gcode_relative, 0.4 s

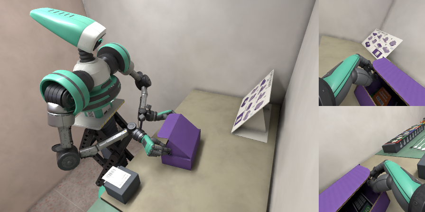R 411 -103 108, 88 23 -42, 32 -93 17, 0, tips 18 39 124, 24 55 126, 6 51 124, -10 43 56, -22 42 51. L 415 109 109, 85 -30 -43, -40 -90 -17, 1, tips 20 -38 125, 24 -58 126, 5 -49 124, -10 -43 56, -22 -42 51. Base. Camera 646 -701 792, -32 77 -55, 94 32 -10

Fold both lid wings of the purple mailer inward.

T1 G91 G1 X0.3 Y-0.1 Z0.1 A0.0 B0.0 C0.0 S0.5
T1 M100 (thumb) 0.0 -7.4 4.2
T1 M100 (index) 1.0 3.7 1.4
T1 M100 (middle) 0.9 4.5 1.7
T2 G91 G1 X0.0 Y0.0 Z0.0 A0.0 B0.0 C0.0 S14.9
T2 M100 (thumb) -2.3 10.5 0.4
T2 M100 (index) 0.1 -9.0 -0.3
T2 M100 (middle) -0.2 -11.8 1.0
T2 M100 (ring) 0.5 -0.5 2.4
T2 M100 (little) -0.3 1.0 3.1
